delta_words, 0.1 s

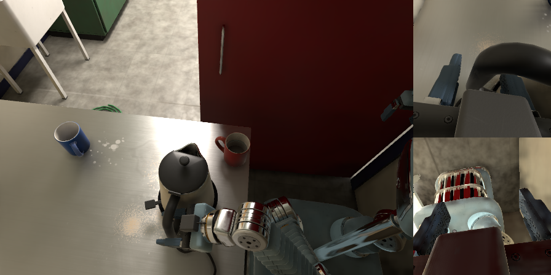R 730 769 587, 0 100 0, 99 0 -13, 94. L -96 636 150, -84 54 11, 11 -2 99, 54. Camera 1666, 0 84 54, 100 0 0

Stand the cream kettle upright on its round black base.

R right 0 L right 23 up 14 near 3 tipaway 0 open 5
